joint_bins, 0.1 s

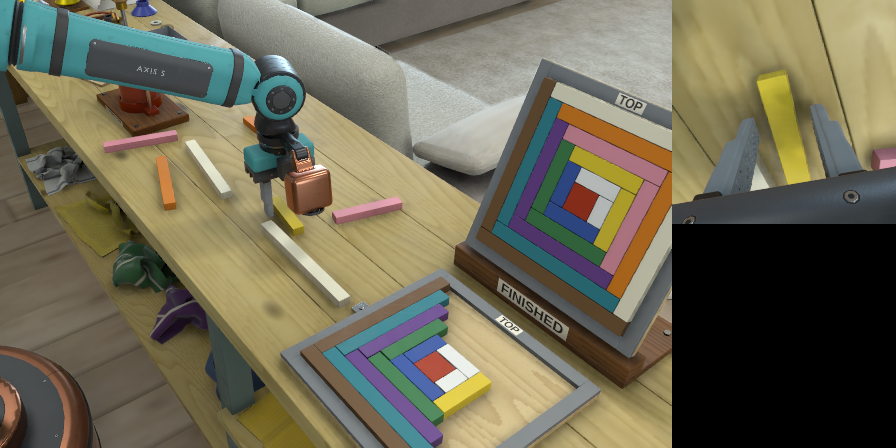R joints 11 8 103 0 69 80, 711 -125 23, 0 0 -100, 100 -1 0, 42. Base. Camera 329 -1047 719, 37 71 -60, 88 -47 -1

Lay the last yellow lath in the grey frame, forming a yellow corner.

128 128 128 128 128 128 6 128 128 128
